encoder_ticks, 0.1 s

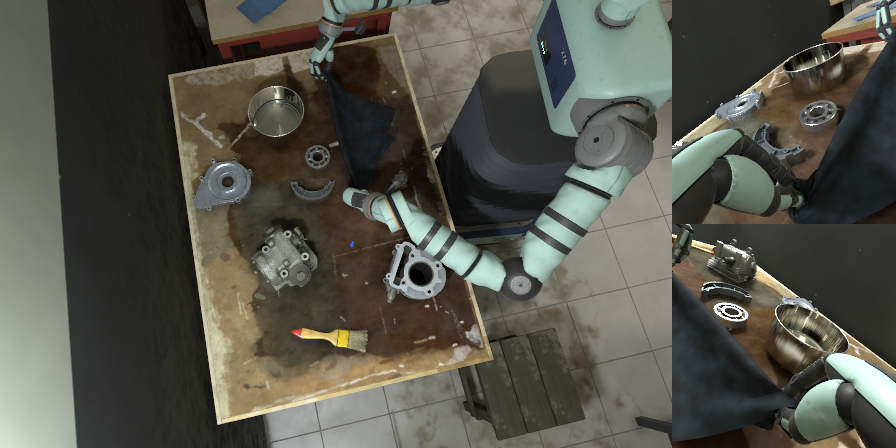R joints 41 28 -9 79 85 -88 15, 581 -177 51, -18 29 -94, 85 53 0, 0, tips 10 44 100, 17 44 105, 3 48 105. L joints 42 54 -40 99 77 -57 45, 540 176 52, -11 -33 -94, -95 31 0, 0, tips 12 -34 105, 18 -43 106, 4 -39 106. Torso joints 210. Base. Camera 633 538 1145, -3 -26 -97, -100 10 1
2518,2366,1945,2945,3014,1051,2223,0,10,44,100,17,44,105,3,48,105,2527,2659,1595,3171,2924,1401,2564,0,12,-34,105,18,-43,106,4,-39,106,210,0,0,2048

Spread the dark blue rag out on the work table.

2517,2366,1945,2945,3014,1051,2223,10,13,26,105,17,51,106,3,51,105,2527,2659,1595,3171,2924,1401,2564,0,17,-64,90,15,-23,96,5,-29,100,210,0,0,2048
